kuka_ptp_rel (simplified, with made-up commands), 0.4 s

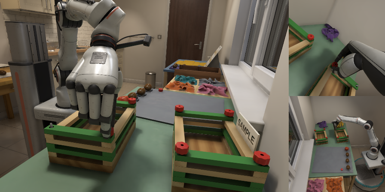R joints 44 24 76 -42 60 30, 530 -541 130, 0 0 -100, 19 -98 0, 10, tips 22 45 176, 22 88 178, 9 64 99, -14 59 88, -31 57 79. Torso joints 348. Base. Camera 689 -908 347, -18 93 -32, 98 20 4

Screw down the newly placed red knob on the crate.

GRIP(16.0)
SET_thumb({thumb_x -10.6, thumb_y -9.2, thumb_z 2.1})
SET_index({index_x 7.2, index_y 8.5, index_z 1.7})
